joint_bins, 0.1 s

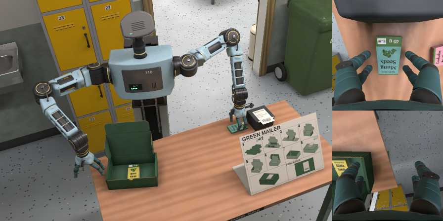R joints 101 63 -120 107 -91 69 -47, 446 -295 937, 0 0 -100, 1 -100 0, 112, tips 19 -66 131, 19 65 131, -19 66 131, -19 -66 131. L joints 62 128 -122 121 -105 34 12, 98 507 834, 1 0 -100, 96 28 1, 72, tips 18 45 131, 19 -44 131, -19 -44 131, -19 44 131. Torso joints 763. Base. Camera 1525 137 2223, -76 -2 -65, 4 100 -8

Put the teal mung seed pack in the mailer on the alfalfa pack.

128 128 128 128 128 128 128 255 128 128 128 128 128 128 128 128 128 128 128 128 129 127 126 127 127 127 129 166 128 128 128 128 128 128 128 128 128 128 128 128 128 128 128 128
